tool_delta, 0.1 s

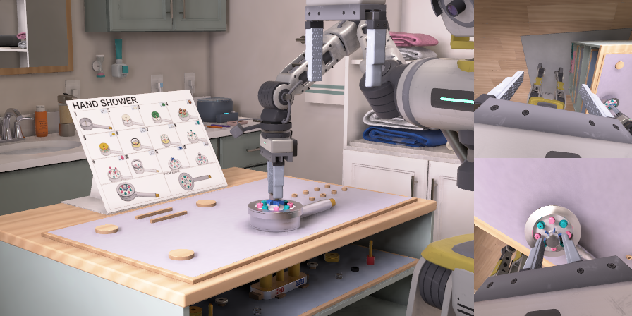R 83 353 1563, 0 100 0, -19 0 98, 35. L 144 64 999, 0 100 0, -54 0 84, 110. Base. Camera 442, 0 18 98, 100 0 0

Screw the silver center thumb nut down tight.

R500500500500500477481 L500500500 B500500500
